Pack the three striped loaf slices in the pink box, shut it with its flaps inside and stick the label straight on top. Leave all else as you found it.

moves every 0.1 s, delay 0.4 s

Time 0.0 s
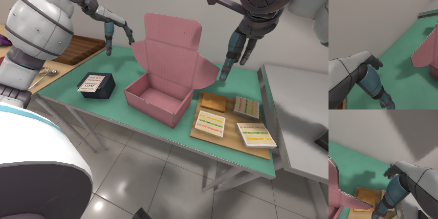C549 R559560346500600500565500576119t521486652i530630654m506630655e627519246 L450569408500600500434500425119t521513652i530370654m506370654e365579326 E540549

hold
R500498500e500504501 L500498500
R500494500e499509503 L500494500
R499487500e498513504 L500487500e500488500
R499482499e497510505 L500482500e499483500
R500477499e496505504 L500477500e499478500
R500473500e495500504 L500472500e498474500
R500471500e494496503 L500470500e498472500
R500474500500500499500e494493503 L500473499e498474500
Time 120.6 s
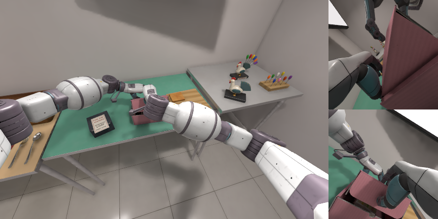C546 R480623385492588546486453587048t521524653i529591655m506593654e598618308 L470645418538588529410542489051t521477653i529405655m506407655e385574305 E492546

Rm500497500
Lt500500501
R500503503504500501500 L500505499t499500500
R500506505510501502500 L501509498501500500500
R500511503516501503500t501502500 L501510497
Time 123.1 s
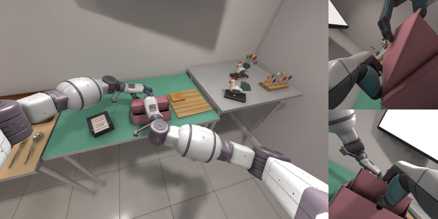C546 R481631382488568572490427567039t521528653i530587655m506588655e602628295 L470646418537588529410542488050t522477653i530407655m506407655e385574305 E492546

R500502502498500499500i501500500m500500501 Li500500501
R500501501495500499500t500499500m500500499
R501500500491500498500m500500499
R501499499487500498500t500499500i500501500m500501500e499490512 Lt501502500
R500499498484499497500m500501500 L498503499i501501500
R500499498482499497500t500499500i500502500m500502500 L495498499
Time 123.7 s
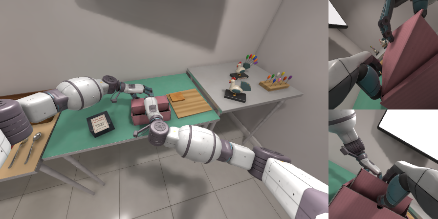C546 R481631382489568572490427568041t521527654i530588655m506588655e602628295 L470646418537588529410542489050t521477653i530407654m506407655e385574305 E492546

R500501497481499497500t500497500i500506500m500506500 L489488500
R501502497481500497500t500496499i500508500m500508500 L483478500501499499500t501500500i501501500
R500505496481500497500i500507499m500508500e491489514 L478471499501498499500t500499500
R500506497482500497500t500499499i499505499 L475470496500496499500i499500500
R500507498482500496500 L471472492500489498500i499500500
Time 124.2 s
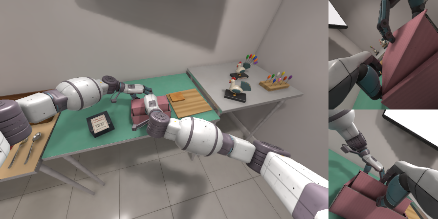C546 R481631380491583555487444582048t521522654i530591655m506591654e601624300 L469646417537588529410542489051t521478653i530406655m506407655e384574305 E492546

R500508499482500496500t500501500i500499500 L466474488499480497500
R500508499484500497500i501497501m500499501 L463477483499474496500
R499507499489500498500m500498501 L463477481499471496500
R500506499493500499500m500497500 L466481480499471496500
Ri500499500m500496500 L469482480500472496500
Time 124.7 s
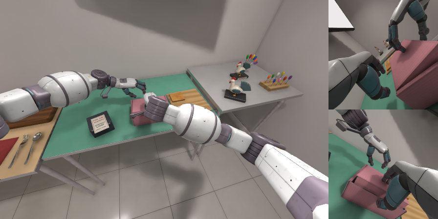C546 R482634377495596527484472595061t521519653i529600654m506601654e597620306 L459633416536587533412543483051t522478653i530407655m506407655e373566298 E492546

R501503500498500500500 L473485477500473496500
L475487472499472496500e486449478
L479491464499471496500e487459476
L483496455499471497500e486481474
Ri499499500e501498502 L489498449499471497500e483503470
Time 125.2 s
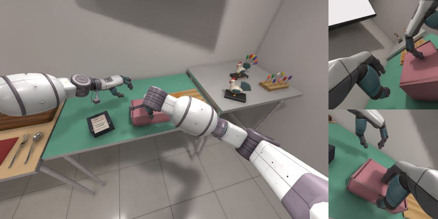C546 R482637376498600510483490598058t521519653i530597655m506599655e593619309 L441622408523586546433548444051t522478653i530407655m506407655e354549280 E492546

Rm500499500 L491501445498471497500e483522470
L493500446498472497500e486524475
L493501446498472497500e492518485
L494501447499472497500e498513496
Ri501500500 L494499447499471497500e501511503
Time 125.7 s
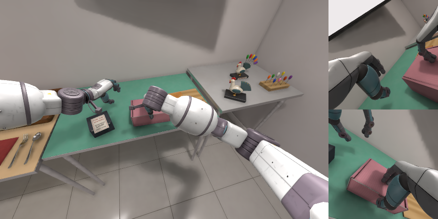C546 R481637376498600509483490598058t521519653i530597655m506598655e593618309 L430618388506585552472551419051t522478653i530407655m506407655e345535266 E492546

L494501447499472498500e505510511
L494502448499472498500e508513517
Ri500501500m499499500 L497509454505476501500e513520526
L503521462512483507500e520533536
L507526474515491510500e523536537
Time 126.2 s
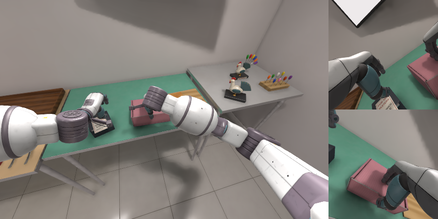C546 R482637376498600509483490598057t521519653i529596655m506598655e594618309 L425618360487587548517550415051t522478653i530407655m506407655e341544259 E492546

L508522486512497509500
L507516494509499507500e513527516
L507514497507500505500e507539499
Rm500501500 L506513496507500505500e501550484
L503512495507500505500e499550477
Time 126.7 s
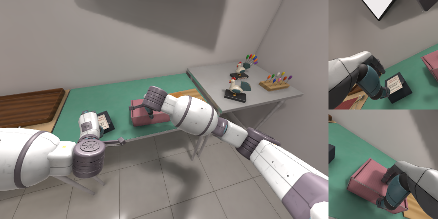C546 R481637376498600509483490598057t521519653i530597655m505597654e594618309 L422623338468579552542561433050t522478653i530407655m506407655e347555269 E492546

Rm501501500 L503512495508500505500e501545478
L504515495509501506500e504546477
L506518494511501507500e507549476
L506520492513501508500e510549477
L506519492513500508500e511542480
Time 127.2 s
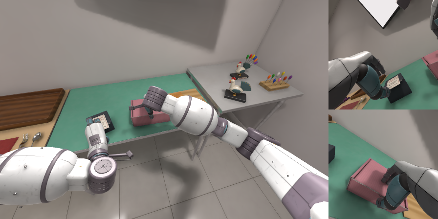C546 R482637376498600509483490598057t521519653i530597654m505597654e594618309 L425629336460568562536573443050t522478653i530407655m506407655e350574268 E492546

L505518493511500507500e510534483
L504514495508501506500e508525486
L503508498505501504500e504514492
L501503500
Rm499500500
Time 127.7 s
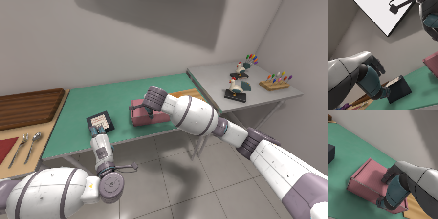C546 R482637376498600509483490598057t521519653i530597654m506598654e594618309 L427636332454551573527586457050t522478653i530407655m506407655e354596257 E492546

hold
Li500501500m500501500
R501499502499498500500t500504500i500496500m500496500 L498501502t500496500i500504500m500505500
R502495503499495499500t500507500i500492500m500493500 L496502506t500495500i500505500m500506500e500503494
R503487506499490499500t500510500i500489500m500490500 L492505513i500505500m500506500e500506489
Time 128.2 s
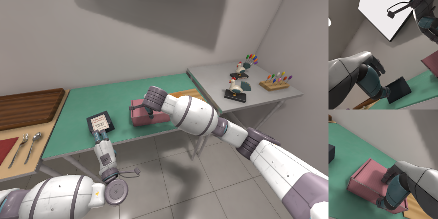C546 R482637376498600509483490598057t521519653i530597654m506598654e594618309 L428639331451542577522591465050t522478653i530407655m506407655e356603254 E492546

R504479509499484500500t500510500i500489500m500489500 L489509518500499499500t500496500i500505500m500506500e500508488
R505477513499479500500t500509500i500490500m500489500 L488509520t500496500i500505500m500506500e500508488
R505481518498475499500t500509500i500495500m500495500 L490508518501500500500t500496500i500505500m500506500e501509487
R504487523498473499500t500502500i500495500m500495500 L492505513t499496500i500505500m500506500e500508487
R504493526498472499500t500502500m500496500 L494503509t499496500i500505500m500506500e500506490
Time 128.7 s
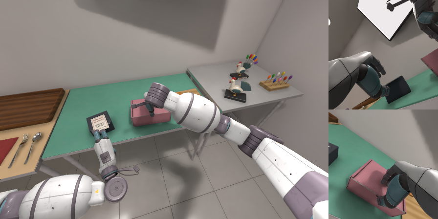C546 R482634377498600508474491596040t521528653i530587655m505589654e596616310 L426640335451542577522591464040t522473653i530413655m506414655e355604251 E492546

R504498527499472499500t500499500i500499500m501500500 L496501506t500495500i500505500m500506500e500505492
R504498528499472500500t501504499i500497499m500499499 L497500506t500495500i500505500m500506500e500504493
R504499528499472500500t500501500i500499500m500499500 L497500505t500495500i500506500m500506500e500504493
R504499529499472499500m500500501 L496500505t500495500i500506500m500506500e500504493
R503498529499472499500t500503500i500498500m500499500 L496500505t500495500i500506500m500506500e500503495
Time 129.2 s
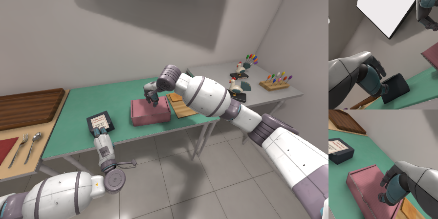C546 R484628387498600505435495576022t521535653i530578655m505579654e603604315 L421643342451541577523591465025t521467653i530421655m506423655e356608246 E492546

R503498528499472499500t500499500i500501500 L496501506t500495500i500506500m500506500
R503499528499472499500t500501500m500499500 L496501506t500495500i500506500
R503499528499472499500 L496501506t500495500i500505500m500501500
R503499528499473499500 L496502506t500495500
R502500526500474498500 L496503506t500495500
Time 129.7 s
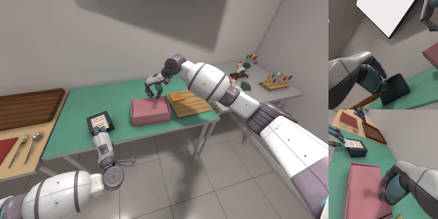C546 R486627401498600502407497537019t521538653i530576654m506578654e600595321 L420643345451541577523591465008t522459653i530430655m506433655e356610243 E492546

R502500522500479498500 Lt500495500m500500499
R501500515500485498500 L497502504t500497499i500504499m500502499
R501500509500491499500 Lt500495498i500506498m500503499
R500501504
hold
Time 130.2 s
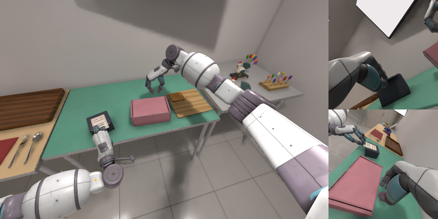C546 R488626414499600501400499491019t521538653i530578655m506578655e583588331 L418643347451541577523591466000t522453654i530434655m506434655e355610243 E492546

Li500503499m500501500
hold
hold
hold
R499502502
hold
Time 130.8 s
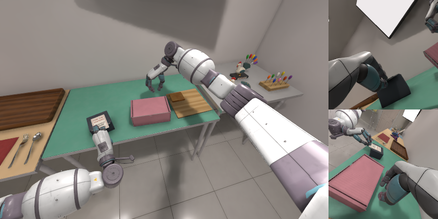C546 R488626417500600500402500480019t521538653i530578655m506578655e575583334 L418642347451541577523591466000t521454654i530436655m506435654e355609243 E492546

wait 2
L498501502
L498499502
L499495501
L500490500
L501485498
L503481495e496492501
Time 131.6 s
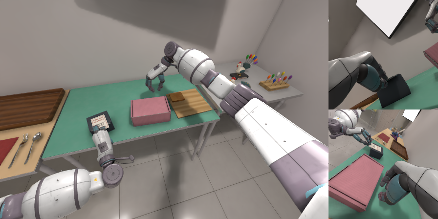C546 R488626417500600501402500480019t521538653i530578655m506578655e574583334 L418642347451541577523591466000t522454654i530436655m506435654e355609243 E492546

L505476491500500499500e495491500
L506473489500501499500e494490499
L506469489501503497500e491488496
L507465492502504496500e490486496
L513467499502505494500e495491501
